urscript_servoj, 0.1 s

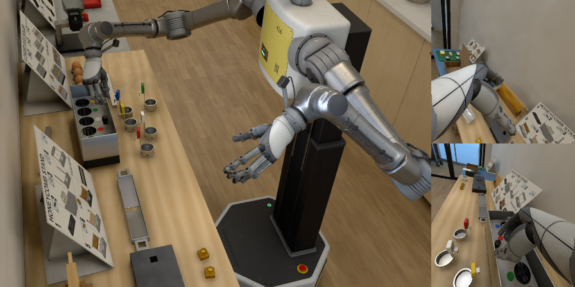R joints 39 42 -23 83 88 -81 -27, 657 -247 190, -26 19 -95, 50 86 3, 31, tips 15 27 134, 26 74 136, 7 74 136, -11 44 71. L joints -26 66 61 136 -117 77 -77, 428 478 494, 74 -36 -56, -41 -91 5, 104, tips 9 10 133, 25 -112 135, 6 -113 135, -11 -113 131. Torso joints 850. Base. Camera 770 1286 1267, -26 -71 -65, -95 30 6
servoj([0.6859, 0.7330, -0.4051, 1.4559, 1.5385, -1.4063, -0.4747]) # right
rq_move(179) # right
set_thumb([0.015, 0.027, 0.134]) # right
set_index([0.026, 0.074, 0.136]) # right
set_middle([0.007, 0.074, 0.136]) # right
set_ring([-0.011, 0.044, 0.071]) # right
servoj([-0.4563, 1.1559, 1.0594, 2.3721, -2.0460, 1.3448, -1.3367]) # left
rq_move(0) # left
set_thumb([0.009, 0.010, 0.133]) # left
set_index([0.025, -0.112, 0.135]) # left
set_middle([0.006, -0.113, 0.135]) # left
set_ring([-0.011, -0.113, 0.131]) # left
set_torso([0.850])
set_base([0.000, 0.000, 0.0000])

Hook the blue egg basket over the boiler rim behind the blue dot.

servoj([0.5581, 0.7932, -0.3224, 1.5680, 1.5138, -1.3073, -0.2025]) # right
rq_move(178) # right
set_thumb([0.014, 0.027, 0.134]) # right
servoj([-0.4562, 1.1565, 1.0596, 2.3725, -2.0466, 1.3457, -1.3359]) # left
set_base([0.000, 0.000, 0.0001])
